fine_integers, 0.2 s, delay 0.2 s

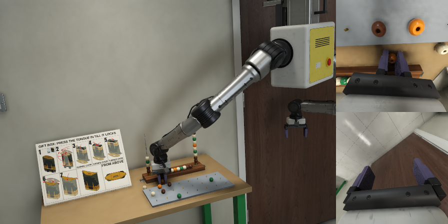R 140 -220 850, 0 0 -100, 78 62 0, 94. L 461 559 777, 0 0 -100, 61 79 0, 19. Base. Camera -705 1537 1503, 72 -65 -24, -69 -72 -9
14019,-22030,84966,13662,28289,65,9400,46094,55912,77659,-10096,-29742,-54,1892,0,0,0

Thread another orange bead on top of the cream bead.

14019,-22011,84971,13663,28290,67,9400,46414,56007,83773,-11270,-29372,29,1498,6,-2,-2
